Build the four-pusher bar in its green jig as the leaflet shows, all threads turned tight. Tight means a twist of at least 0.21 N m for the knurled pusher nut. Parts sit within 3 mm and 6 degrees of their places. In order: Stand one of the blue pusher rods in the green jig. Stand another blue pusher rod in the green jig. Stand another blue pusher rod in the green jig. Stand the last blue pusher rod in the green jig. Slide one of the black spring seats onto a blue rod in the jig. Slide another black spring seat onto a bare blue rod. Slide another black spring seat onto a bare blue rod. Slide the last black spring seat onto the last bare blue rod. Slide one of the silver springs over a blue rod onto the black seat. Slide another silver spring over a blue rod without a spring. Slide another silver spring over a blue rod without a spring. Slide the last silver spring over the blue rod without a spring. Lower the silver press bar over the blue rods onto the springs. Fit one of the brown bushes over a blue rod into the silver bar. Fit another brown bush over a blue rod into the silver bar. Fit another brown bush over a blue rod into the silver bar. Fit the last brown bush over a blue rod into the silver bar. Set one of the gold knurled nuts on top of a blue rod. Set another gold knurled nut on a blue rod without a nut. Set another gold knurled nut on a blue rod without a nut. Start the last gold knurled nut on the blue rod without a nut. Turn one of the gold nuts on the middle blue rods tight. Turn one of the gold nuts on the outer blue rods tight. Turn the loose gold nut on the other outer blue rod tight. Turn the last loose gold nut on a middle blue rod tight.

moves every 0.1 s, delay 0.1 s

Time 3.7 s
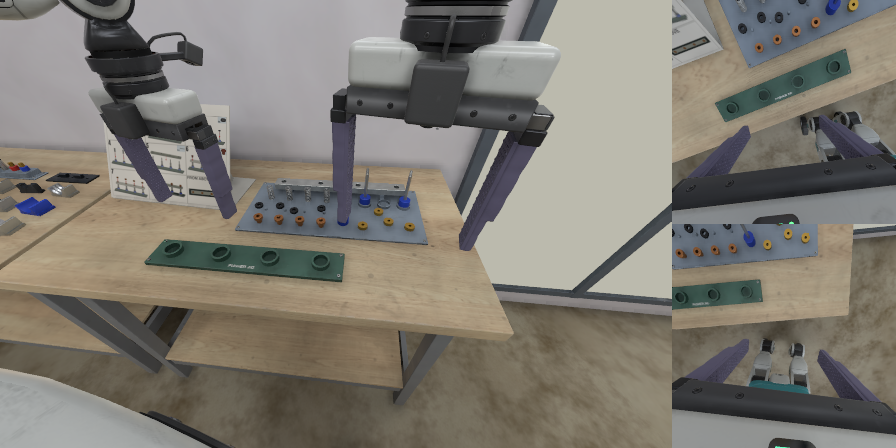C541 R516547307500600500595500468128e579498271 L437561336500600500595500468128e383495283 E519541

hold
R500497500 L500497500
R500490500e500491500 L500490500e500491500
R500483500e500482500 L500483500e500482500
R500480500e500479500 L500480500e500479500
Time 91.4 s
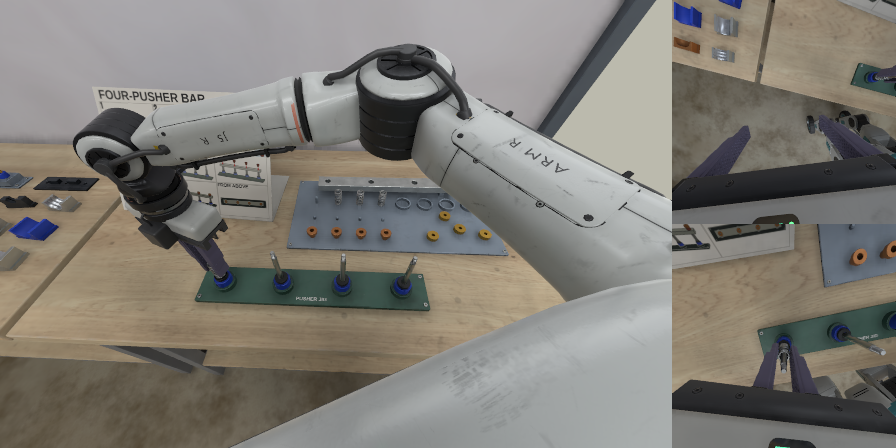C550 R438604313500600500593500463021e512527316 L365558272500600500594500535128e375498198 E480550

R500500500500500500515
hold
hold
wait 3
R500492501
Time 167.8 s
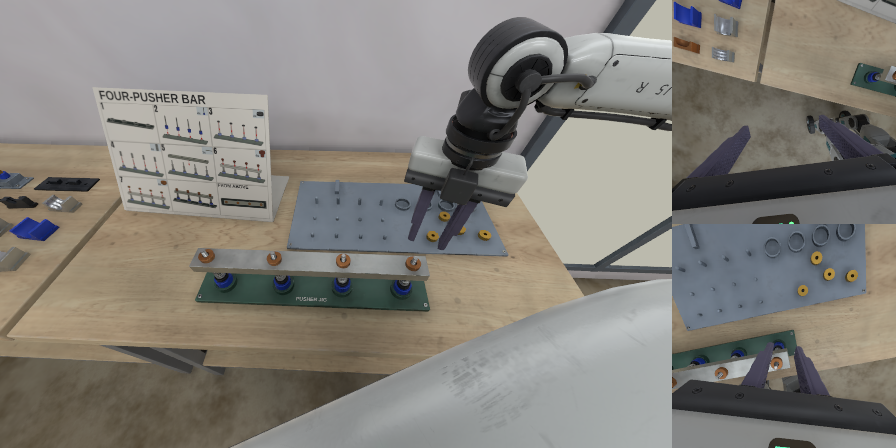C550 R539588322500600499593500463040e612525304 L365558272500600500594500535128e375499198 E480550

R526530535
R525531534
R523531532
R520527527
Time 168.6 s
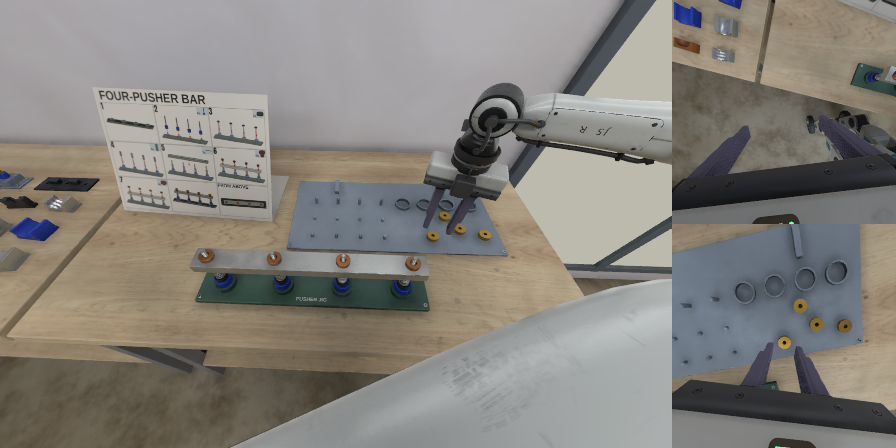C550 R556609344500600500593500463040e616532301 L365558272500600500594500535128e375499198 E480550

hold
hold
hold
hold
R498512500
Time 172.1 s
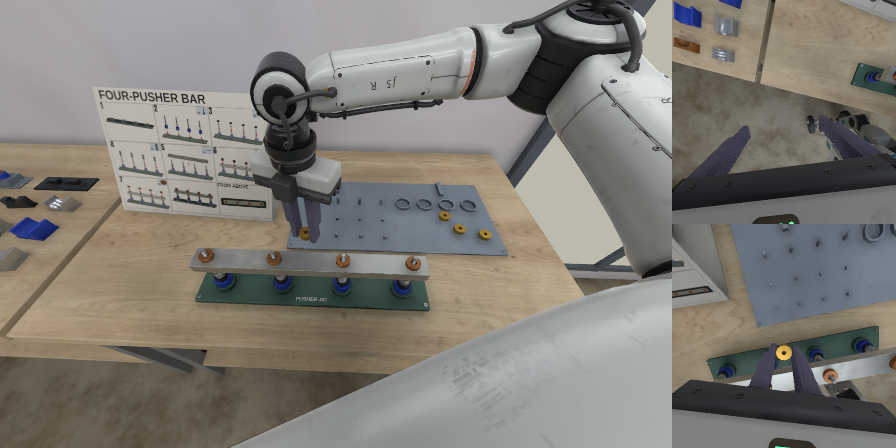C550 R475593326501600500593499463027e546519328 L365558272500600500594500535128e375498198 E480550

R442485488
R445486488
R452488489
R461491491
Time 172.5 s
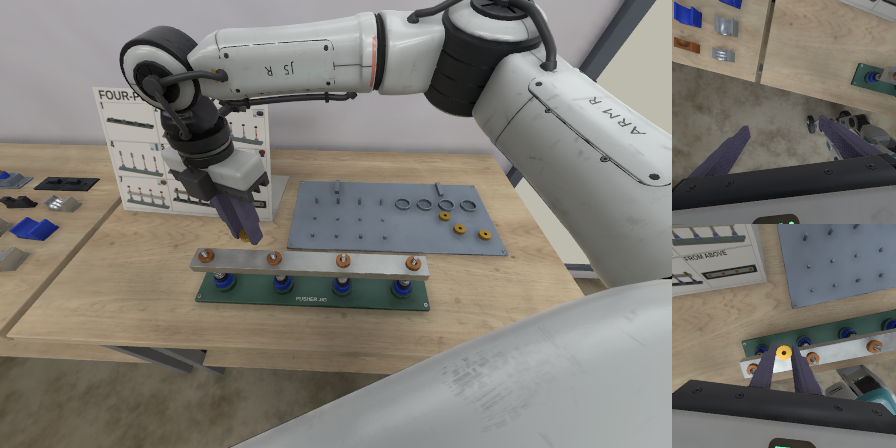C550 R451586320501600499593499463027e523518321 L365558272500600500594500535128e375498198 E480550

R472493494
R482495497
R491498499
hold
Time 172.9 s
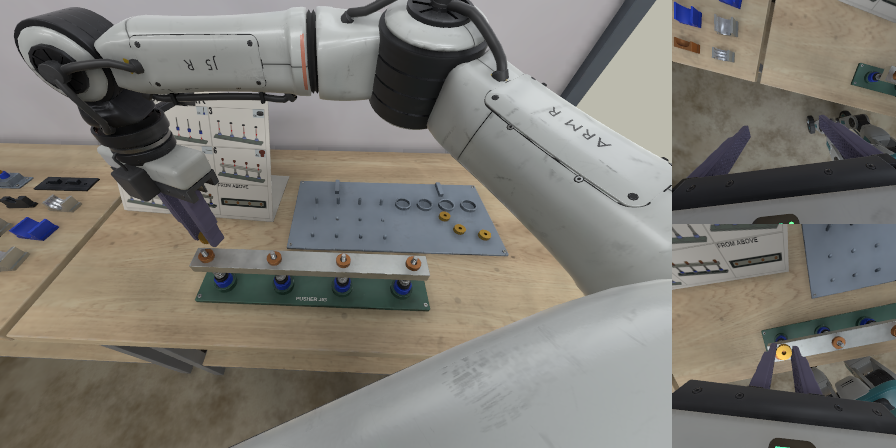C550 R439584317500600500593500463027e514518316 L365558272500600500594500535128e375499198 E480550

hold
hold
hold
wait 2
R498500493
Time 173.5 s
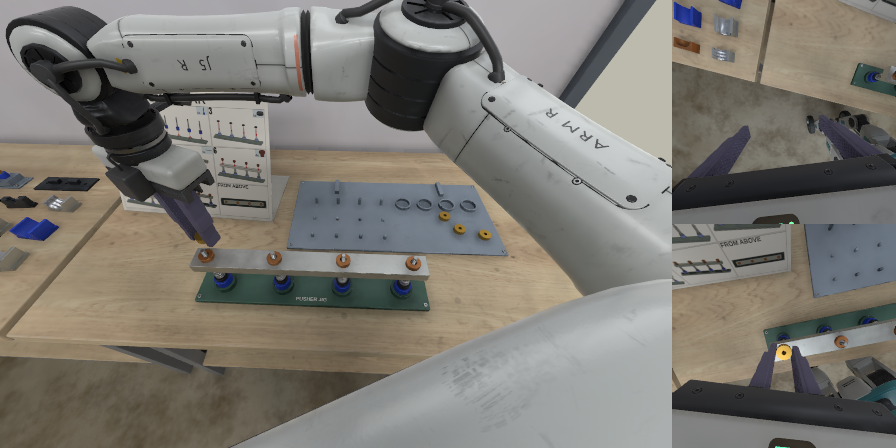C550 R439584317500600500593500463027e514518316 L365558272500600500594500535128e375499198 E480550

R496501486
R496502488
R498504495
R499506499
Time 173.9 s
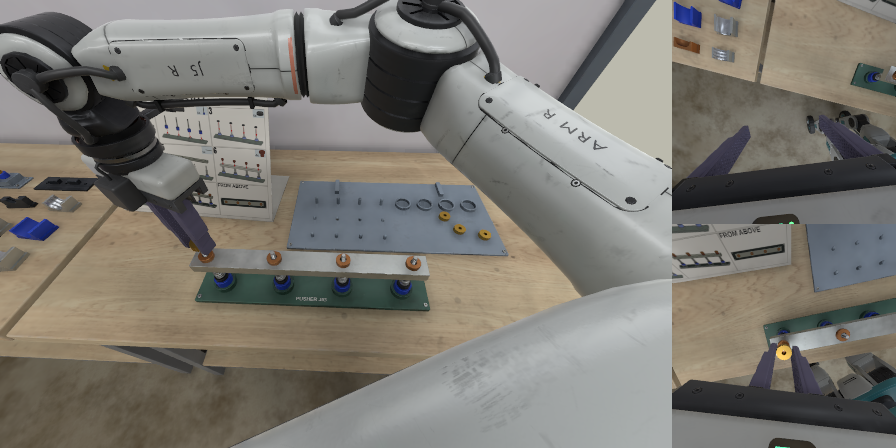C550 R438585313500600500593500463027e513518315 L365558272500600500594500535128e375499198 E480550

R500507500
R500507500
R500506500
R500505500
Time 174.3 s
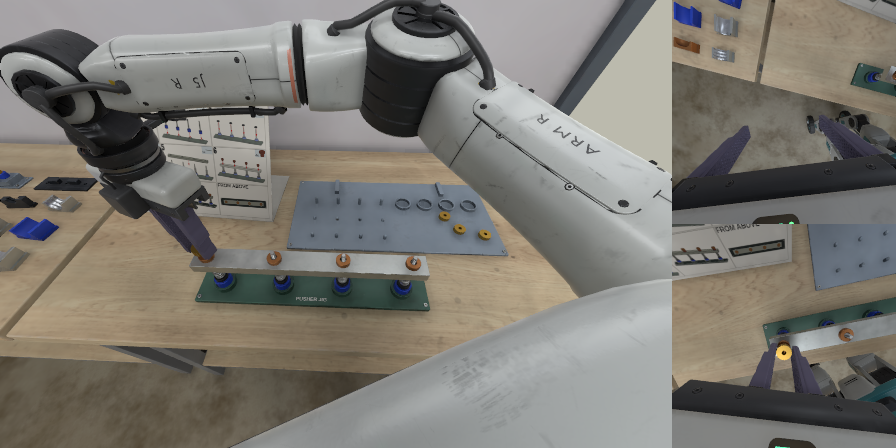C550 R438588313500600500593500463027e513520315 L365558272500600500594500535128e375499198 E480550

R500504501
hold
hold
hold
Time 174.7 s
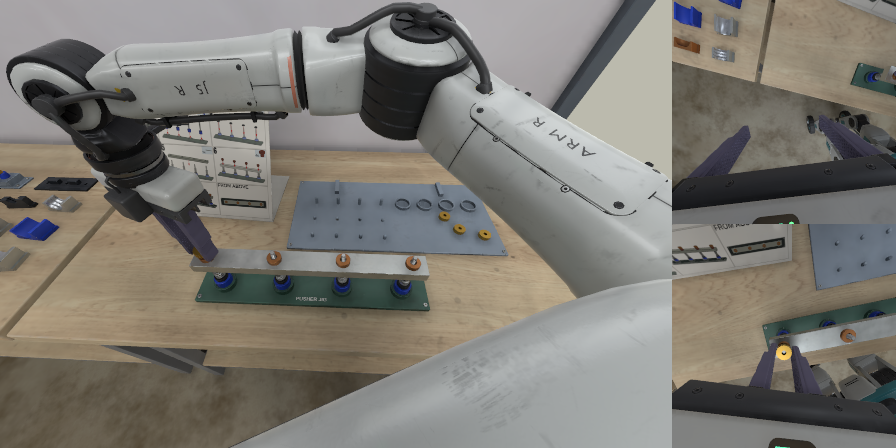C550 R438589313500600500593500463027e513520315 L365558272500600500594500535128e375499198 E480550

R500500500
hold
hold
hold
R500500500500500500513
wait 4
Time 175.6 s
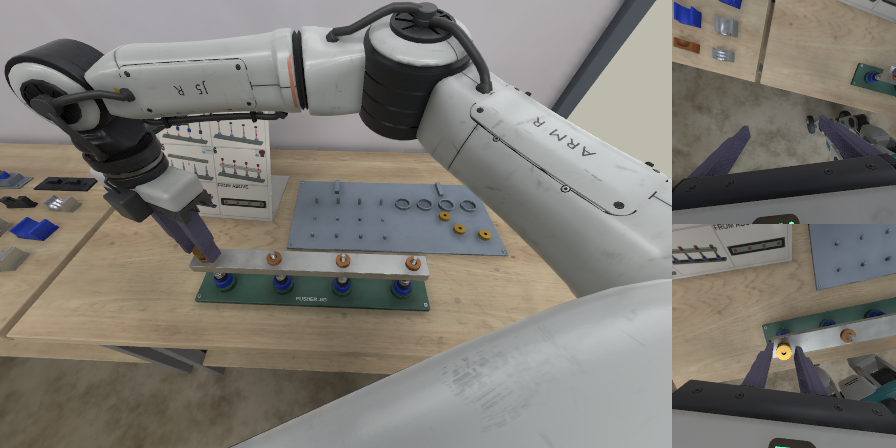C550 R438589313500600500593500463040e513520315 L365558272500600500594500535128e375499198 E480550

hold
R500495501
R501481501
R504467501
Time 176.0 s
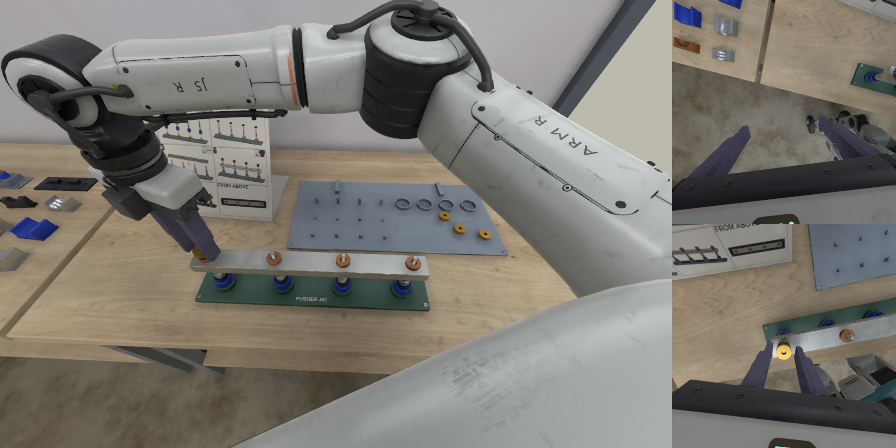C550 R438585313500600500593500463040e513518315 L365558272500600500594500535128e375499198 E480550

R509458502
R515457505
R526463510
R537474514
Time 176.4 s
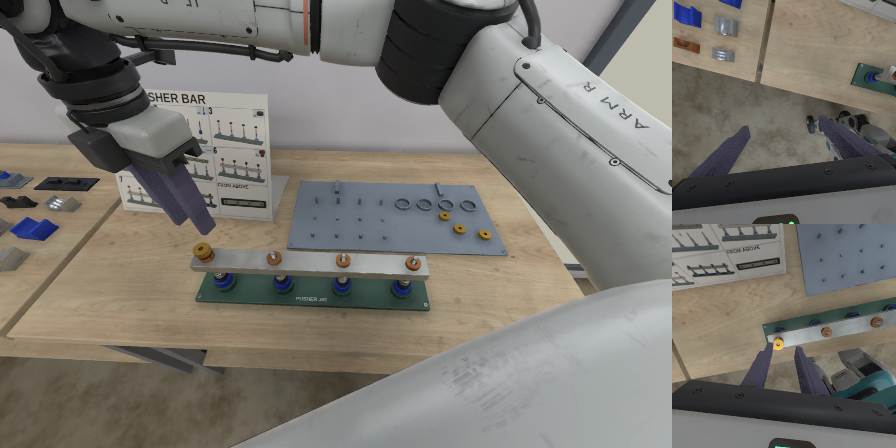C550 R445567316500600500593500463040e520510316 L365558272500600500594499535128e375499198 E480550

R546489516500500500500
R552504518
R554515520
R555521520
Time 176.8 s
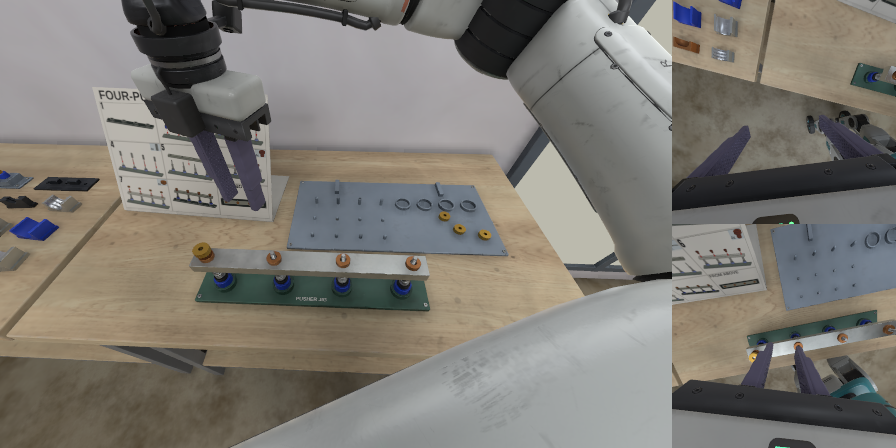C550 R467567324499600501593501463040e542510324 L365558272501600500594499535128e375499198 E480550

R555523520e554511508
R555523520
R554522519
R554523519
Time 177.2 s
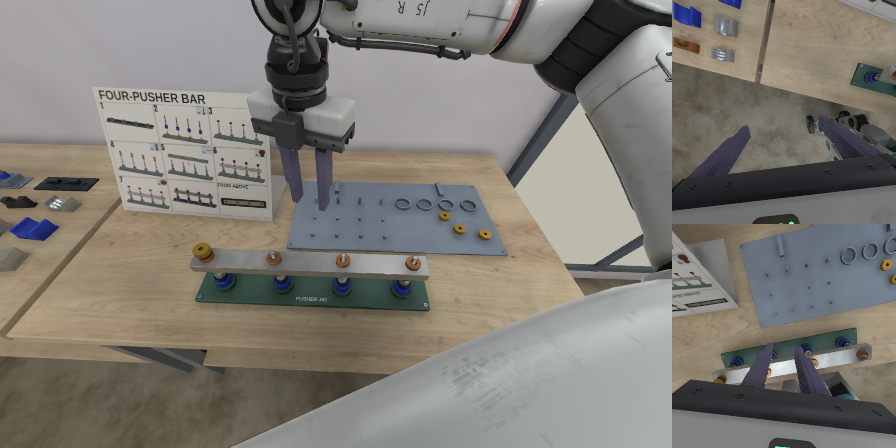C550 R491577333499600500593501463040e566516327 L365558272501600500594499535128e375499198 E480550

R554523519
R554522520
R554522520
R554522520e541512482
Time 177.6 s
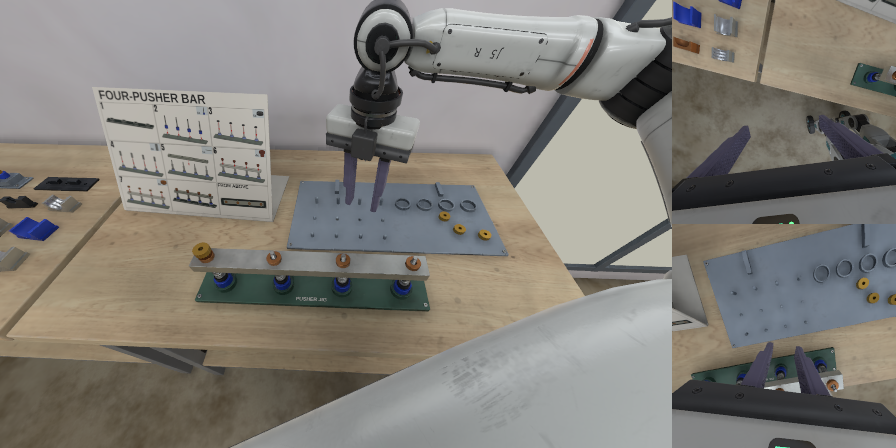C550 R515587342499600500593501463040e588524322 L365558272501600500594499535128e375499198 E480550

R554522520e538511480
R554522520e536511478
R554522519
R554521519
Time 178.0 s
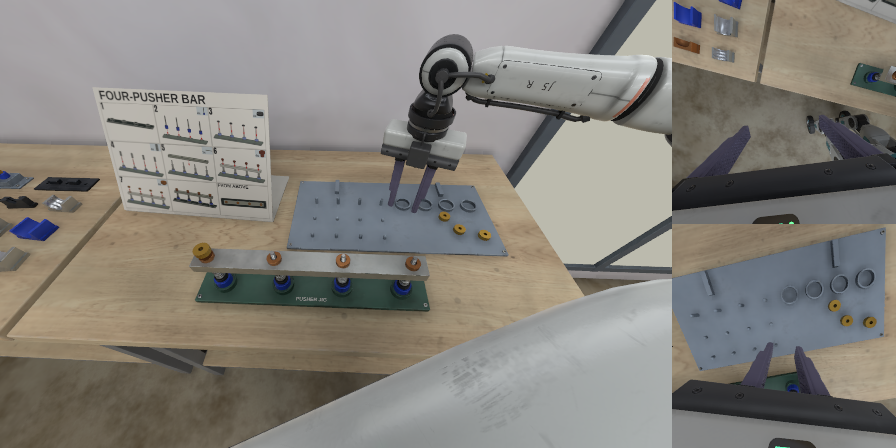C550 R539597351499600500593500463040e604529312 L365558272500600500594499535128e375499198 E480550

R553522520
R549521519
R543517515
R534513512
